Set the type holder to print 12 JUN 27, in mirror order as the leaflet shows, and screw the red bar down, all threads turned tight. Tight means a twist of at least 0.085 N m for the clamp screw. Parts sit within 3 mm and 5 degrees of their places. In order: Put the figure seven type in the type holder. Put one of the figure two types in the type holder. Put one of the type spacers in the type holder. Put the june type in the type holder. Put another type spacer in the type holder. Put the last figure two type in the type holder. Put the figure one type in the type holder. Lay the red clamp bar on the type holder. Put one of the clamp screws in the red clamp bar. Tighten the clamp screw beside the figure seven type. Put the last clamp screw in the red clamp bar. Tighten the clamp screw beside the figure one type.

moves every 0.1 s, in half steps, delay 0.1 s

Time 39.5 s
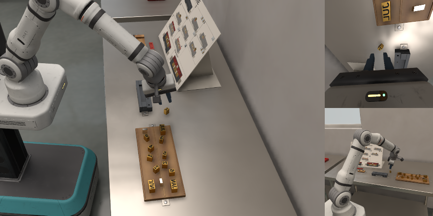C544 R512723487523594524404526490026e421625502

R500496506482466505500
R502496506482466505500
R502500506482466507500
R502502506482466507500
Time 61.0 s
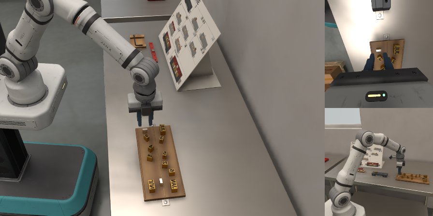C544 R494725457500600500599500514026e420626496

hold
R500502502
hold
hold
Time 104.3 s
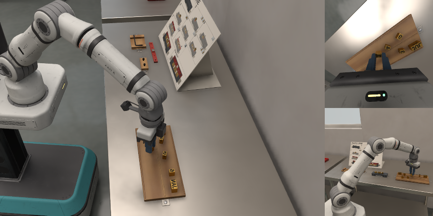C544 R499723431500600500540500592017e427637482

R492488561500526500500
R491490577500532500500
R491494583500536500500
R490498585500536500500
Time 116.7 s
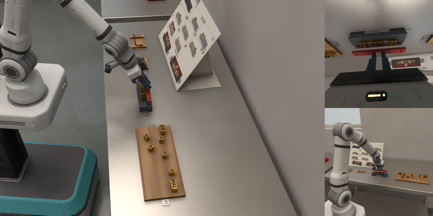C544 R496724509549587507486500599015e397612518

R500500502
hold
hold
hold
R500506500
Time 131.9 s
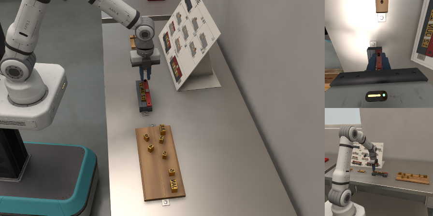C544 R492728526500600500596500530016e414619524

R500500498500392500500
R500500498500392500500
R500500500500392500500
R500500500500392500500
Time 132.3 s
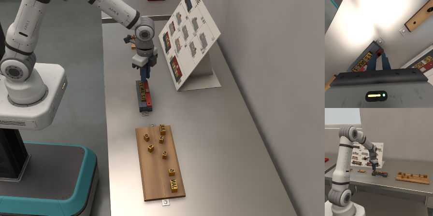C544 R492729525500600500536500593016e414619524

R500500500500392500500
R500500500500392500500
R498500500498392500500
R498498500498392500500
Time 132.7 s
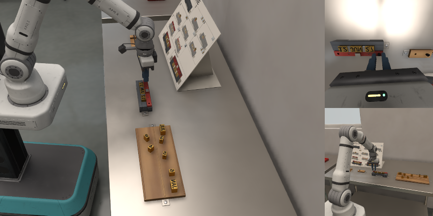C544 R492729525500600500468500595016e414619524

R500498500500392500500
R500500500500392500500
R500500500500392500500
R500500502500392500500
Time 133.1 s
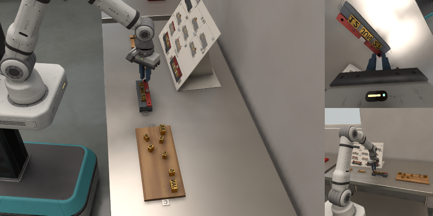C544 R492729525500600500410500543016e414618524

R500500500500392500500
R500502500500400500500
R500510500500436500500
R500518500
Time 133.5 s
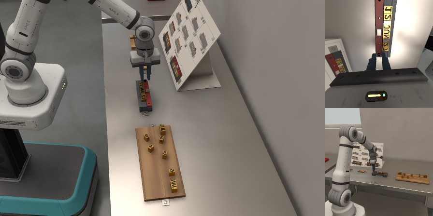C544 R492729526500600500404500471016e414619524

R500516500
hold
hold
R498500500500500500484
hold
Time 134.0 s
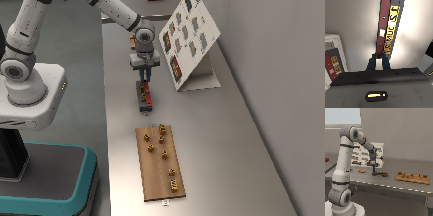C544 R492731526500600500406500467016e415619524

R500498500
hold
hold
hold
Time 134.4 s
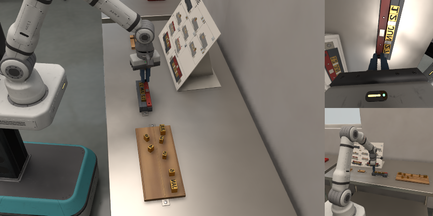C544 R492732526500600500406500467009e415619524

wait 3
R500498500500544500500
R500498500500588500500
R500498500500606500500
R500498500500608500500
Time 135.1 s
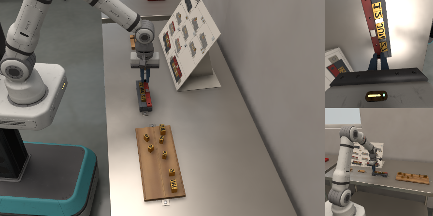C544 R492732526500600500401500517009e415619524

R500498500500608500500
R500498500500608500500
R500498500500608500500
R500498500500608500500
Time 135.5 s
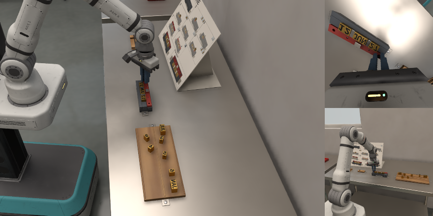C544 R492732526500600500444500583009e415619524

R500498500500608500500
R500498500500608500500
R500498500500608500500
R500498500500608500500
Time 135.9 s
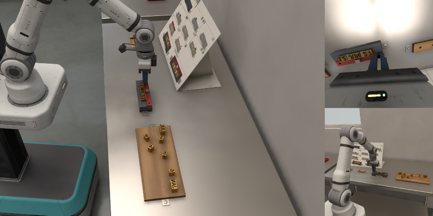C544 R492732526500600500520500598009e415619524

R500498500500608500500
R500498500500608500500
R500498500500608500500
R500498500500608500500
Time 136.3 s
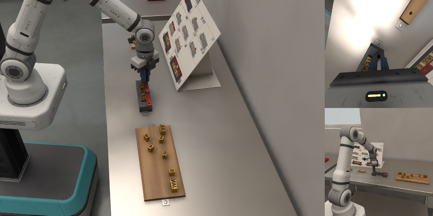C544 R492732526500600500584500554009e416619524

R500498500500608500500
R500498500500608500500
R500500500500608500500
R500500500500608500500
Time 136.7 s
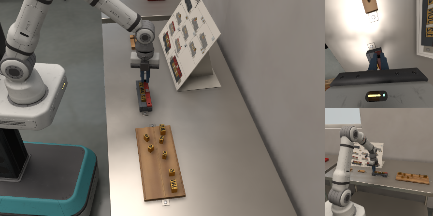C544 R492732526500600500597501477009e416619524

R500498500498608500500
R500498500498608500500
R500498500500606500500
R500500500500600498510
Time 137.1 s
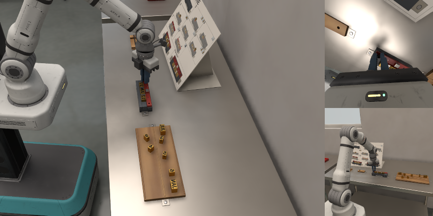C544 R492732526499600500560500420009e416619524

R500498500500564498507
R500498500500524500500
hold
hold
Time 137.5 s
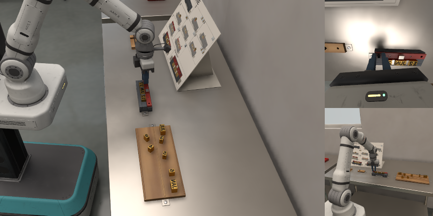C544 R492731526500600500525500403016e415619524

hold
R500490500
R500480500500492500500
R500482500500456500500
R500492500500416500500
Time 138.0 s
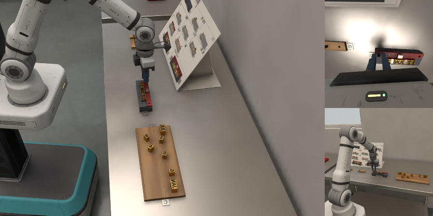C544 R492729526500600500531500405016e415619524

R500498500500396500500
R500500500500392500500
R500500500500392500500
R500500500500392500500
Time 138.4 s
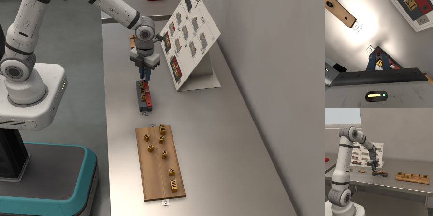C544 R492729526500600500588500453016e414619524

R500500500500392500500
R500498500500392500500
R500500500500392500500
R500500500500392500500
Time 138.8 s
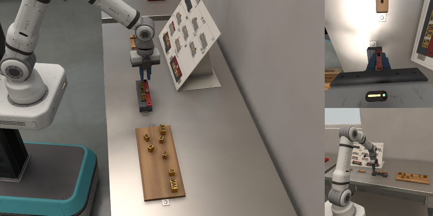C544 R492729526500600500592500539016e414619524

R498500498500392500500
R500498498500392502500
R500498500500392502500
R500500502500392500500
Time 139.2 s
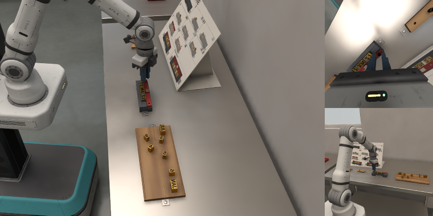C544 R492729525500600500536500593016e414619524

R500500500500392500500
R500500500500392500500
R500500500500394500500
R498500500500394500500
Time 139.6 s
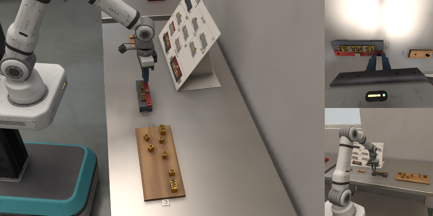C544 R492729526500600500467500595016e414619524

R498498500500392500500
R500500500500392500500
R500500500500392500500
R500500500500392500500
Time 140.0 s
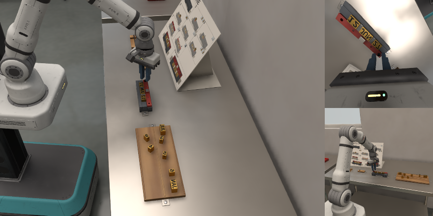C544 R492729526500600500410500543016e414618524

R500500500500392500500
R500502500500400500500
R500510500500436500500
R500520500500476500500
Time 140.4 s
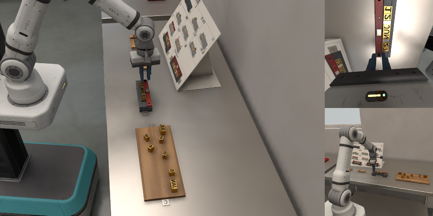C544 R492729526500600500404500471016e414619524

R500516500
hold
hold
R498500500500500500484
R500500500
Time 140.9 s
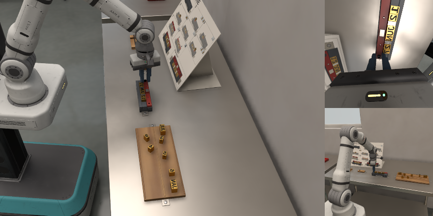C544 R492732526500600500406500467016e416619524

hold
hold
hold
hold
R500500500500544500500
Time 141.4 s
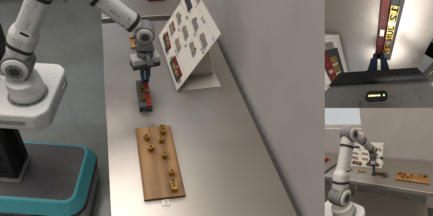C544 R492732526500600500406500466009e416619524

R500500500500590500500
R500500500500606500500
R500500500500606500500
R500500500500608500500
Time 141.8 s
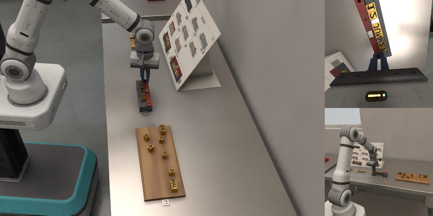C544 R492732526500600500401500517009e416619524

R500500500500608500500
R500500500500608500500
R500500500500608500500
R500500500500608500500
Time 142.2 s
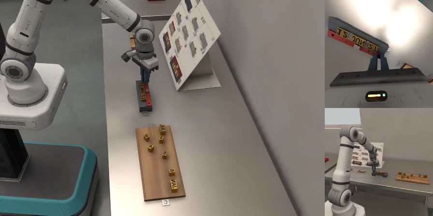C544 R492732526500600500444500583009e415619524

R500500500500608500500
R500500500500608500500
R500500500500608500500
R500500500500608500500
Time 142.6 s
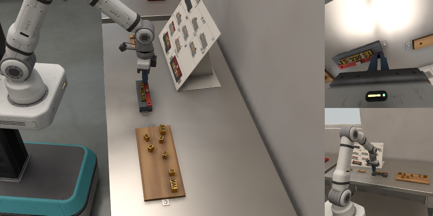C544 R492732526500600500520500598009e415619524

R500500500500608500500
R500500500500608500500
R500500500500608500500
R500500500500608500500
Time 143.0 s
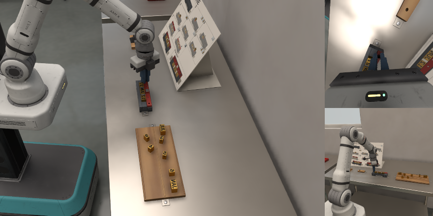C544 R492732526500600500584500554009e416619524

R500500500500608500500
R500500500500608500500
R500500500500608500500
R500500500500608500500
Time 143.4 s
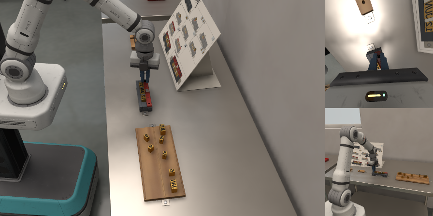C544 R492732526500600500595500468009e416619524

R500500500500608500500
R500500500500608500500
R500500500500600500510
R500500500500562500507
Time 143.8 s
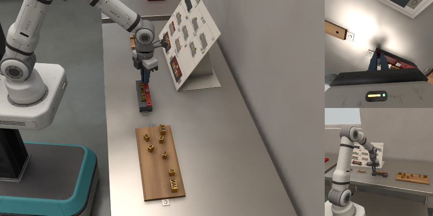C544 R492732526500600500552500414009e416619524

R500500500500524500500
hold
hold
hold
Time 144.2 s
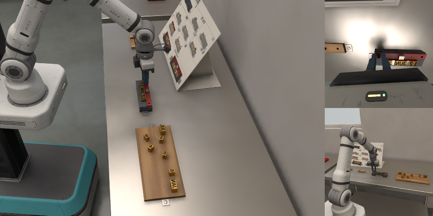C544 R492732526500600500525500403016e416619524

R500486500
R500476500500492500500
R498480500500456500500
R498494500500416500500
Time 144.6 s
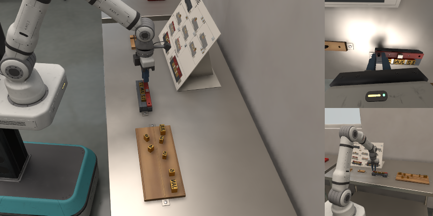C544 R492729526500600500531500405016e414619524

R500500500500396500500
R500500500500392500500
R500498500500392500500
R500500500500392500500
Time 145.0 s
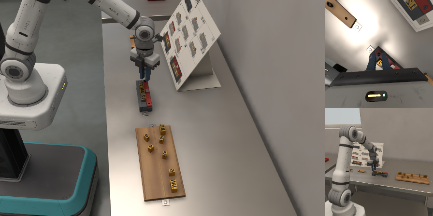C544 R492729526500600500588500452016e414619524

R500500500500392500500
R500500500500392500500
R500498500500392500500
R500498500500392500500
